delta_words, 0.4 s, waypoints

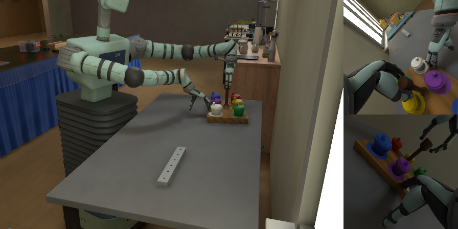R 148 532 1512, 3 100 -1, 99 -3 -10, 81, tips 13 -10 103, 18 89 104, 4 90 105. L 294 411 1542, 0 100 1, 9 -1 100, 41, tips 14 -12 105, 20 -66 106, 5 -66 105. Base. Camera 575, 0 35 94, 100 0 0

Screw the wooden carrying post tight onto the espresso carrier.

R left 1 down 7 near 1 tipleft 2t500500500i500500500m500500502 L down 2 ccw 48 open 1t500500500i500499500m500499500 B500500500
